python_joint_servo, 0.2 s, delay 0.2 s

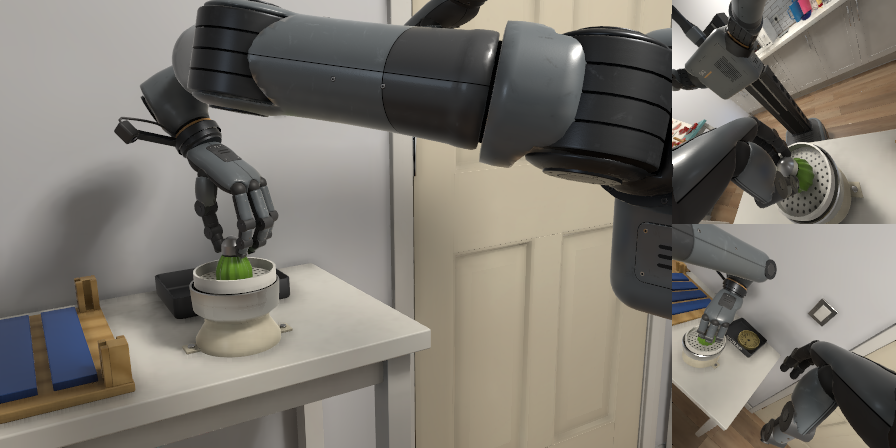R joints 123 45 -77 100 -88 88 -98, 429 87 313, -1 0 -100, 100 0 -1, 75, tips 16 1 124, 28 92 125, 6 92 124, -13 40 66. L joints 88 60 -83 66 131 -113 -128, 562 307 137, -1 0 -100, 92 40 -1, 26, tips 19 -28 123, 26 -71 125, 6 -70 124, -14 -66 121. Torso joints 616. Base. Camera -194 646 344, 81 -54 -22, -56 -82 -4
right.servo_j([2.148, 0.782, -1.343, 1.743, -1.538, 1.542, -1.708])
right.gripper.move(0.075)
right.move_thumb(0.016, 0.001, 0.124)
right.move_index(0.028, 0.092, 0.125)
right.move_middle(0.006, 0.092, 0.124)
right.move_ring(-0.013, 0.040, 0.066)
left.servo_j([1.539, 1.055, -1.452, 1.153, 2.280, -1.974, -2.233])
left.gripper.move(0.026)
left.move_thumb(0.019, -0.028, 0.123)
left.move_index(0.026, -0.071, 0.125)
left.move_middle(0.006, -0.070, 0.124)
left.move_ring(-0.014, -0.066, 0.121)
torso.move(0.616)
base.move(0.000, 0.000, 0.000)

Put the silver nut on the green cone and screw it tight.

right.servo_j([2.150, 0.778, -1.343, 1.741, -1.538, 1.543, -1.707])
right.move_thumb(0.017, 0.002, 0.124)
right.move_index(0.028, 0.093, 0.125)
right.move_ring(-0.013, 0.040, 0.067)
left.servo_j([1.523, 1.108, -1.435, 1.172, 2.338, -1.893, -2.070])
left.gripper.move(0.038)
left.move_thumb(0.017, -0.020, 0.124)
left.move_index(0.026, -0.074, 0.125)
left.move_middle(0.006, -0.074, 0.124)
left.move_ring(-0.015, -0.074, 0.121)
